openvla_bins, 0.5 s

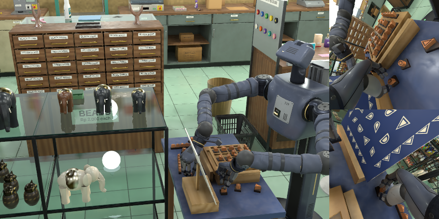R 125 303 1828, 0 91 41, -74 27 -62, 12, tips 15 33 124, 24 59 125, 6 60 125, -10 40 63, -21 39 57. L 265 330 1711, -33 87 36, 8 41 -91, 22, tips 15 -28 124, 24 -65 125, 6 -65 125, -10 -40 66, -22 -39 60. Camera 1828, 0 -91 -41

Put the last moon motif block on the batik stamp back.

137 72 116 128 118 124 0 128 128 128 128 128 128 128 128 128 128 128 125 128 128 125 128 128 128 128 128 128 58 128 128 128 128 128 128 128 128 128 128 128 128 128 128 128
